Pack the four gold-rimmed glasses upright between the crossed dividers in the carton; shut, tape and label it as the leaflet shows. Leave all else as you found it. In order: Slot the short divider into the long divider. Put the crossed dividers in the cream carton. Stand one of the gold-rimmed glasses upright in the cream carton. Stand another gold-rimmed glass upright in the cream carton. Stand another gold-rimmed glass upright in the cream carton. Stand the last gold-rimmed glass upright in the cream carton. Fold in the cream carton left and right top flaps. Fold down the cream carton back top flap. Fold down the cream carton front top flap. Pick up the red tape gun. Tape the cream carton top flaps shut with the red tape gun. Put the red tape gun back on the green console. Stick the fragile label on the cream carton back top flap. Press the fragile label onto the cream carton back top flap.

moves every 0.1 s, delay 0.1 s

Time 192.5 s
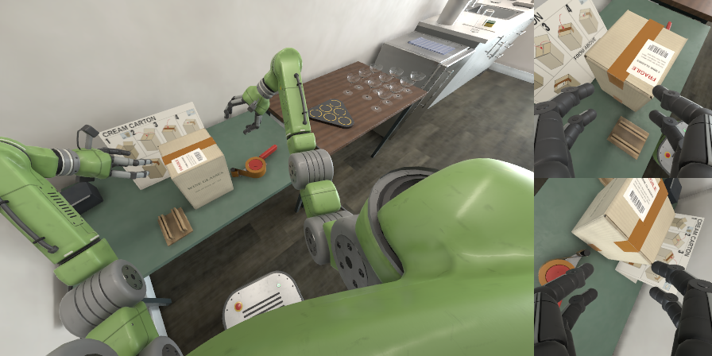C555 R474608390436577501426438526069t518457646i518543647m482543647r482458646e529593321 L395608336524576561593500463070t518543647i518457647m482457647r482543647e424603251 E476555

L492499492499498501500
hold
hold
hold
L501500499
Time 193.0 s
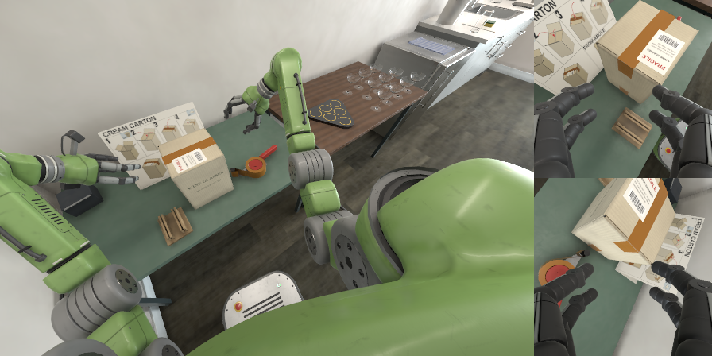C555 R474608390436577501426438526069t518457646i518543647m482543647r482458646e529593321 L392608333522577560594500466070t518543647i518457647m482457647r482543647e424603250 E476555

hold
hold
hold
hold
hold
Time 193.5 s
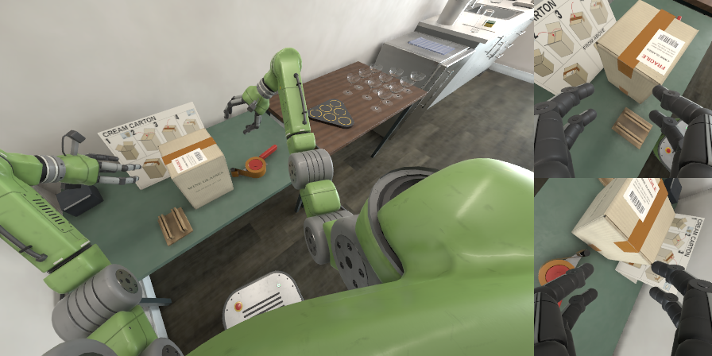C555 R474608390436577501426438526069t518457646i518543647m482543647r482458646e529593321 L392608333522577560594500466070t518543647i518457647m482457647r482543647e424603250 E476555

R501499499
hold
hold
hold
hold
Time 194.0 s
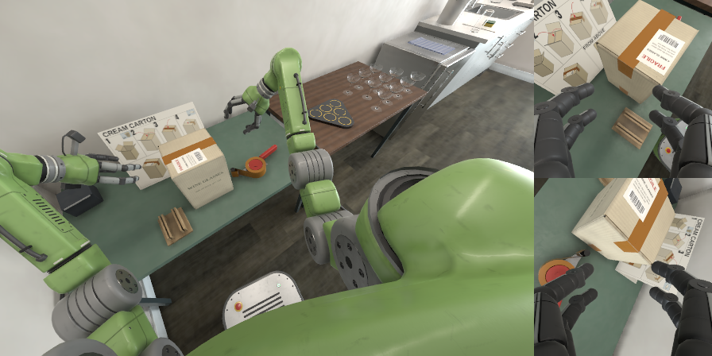C555 R474608390436577501426438526069t518457646i518543647m482543647r482458646e529593321 L392608333522577560594500466070t518543647i518457647m482457647r482543647e424603250 E476555

done
